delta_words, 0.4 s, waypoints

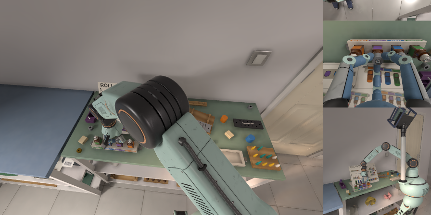R -223 673 325, 0 100 -2, -81 1 59, 20, tips 0 -16 145, 16 10 145, -16 9 145. Base. Camera 1562, 0 78 62, 100 0 0

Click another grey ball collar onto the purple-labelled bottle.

R right 0 open 9t500494501i505502500m496502501 B500500500
